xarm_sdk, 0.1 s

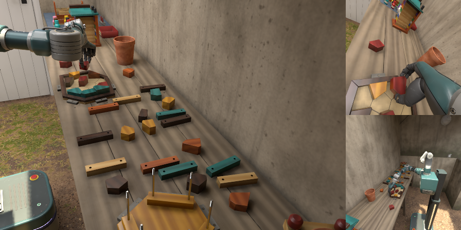R 482 45 83, -1 0 -100, 56 83 -1, 49, tips 15 13 124, 24 77 125, 7 78 125, -10 43 56, -22 42 51. Base. Camera 204 -1328 625, 43 73 -52, 88 -48 5
arm.set_servo_cartesian([482.3, 45.0, 83.1, -179.4, -0.6, 145.6])
arm.set_gripper_position(438)
arm.move_thumb(14.7, 13.1, 124.4)
arm.move_index(24.4, 76.6, 125.1)
arm.move_middle(6.6, 78.5, 125.4)
arm.move_ring(-10.0, 43.2, 56.3)
arm.move_little(-21.7, 41.6, 50.7)
base.move(0.0, 0.0, 0.0)

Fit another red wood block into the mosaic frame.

arm.set_servo_cartesian([481.7, 48.6, 74.8, -179.7, -0.6, 145.7])
arm.set_gripper_position(307)
arm.move_thumb(15.1, 23.5, 123.5)
arm.move_index(23.7, 71.5, 124.5)
arm.move_middle(6.6, 72.8, 124.4)
arm.move_ring(-10.1, 43.4, 56.2)
arm.move_little(-21.1, 40.8, 51.2)
base.move(0.1, -0.2, 0.0)
